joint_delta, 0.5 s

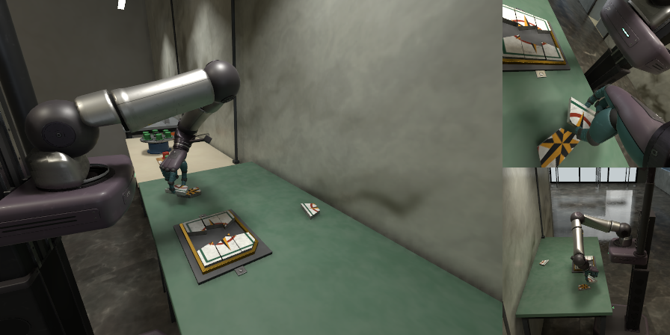R joints -8 75 65 100 131 -88 45, 267 259 59, -1 -1 -100, -65 -76 1, 27, tips 15 18 124, 16 77 125, 6 44 63, -10 42 56, -22 41 51. Torso joints 779. Base. Camera 259 -557 425, 32 88 -35, 94 -34 0

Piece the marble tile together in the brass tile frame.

R757448480646505577524485t502521495i502478495m500500500r500502499l501500500 T499 B500500500
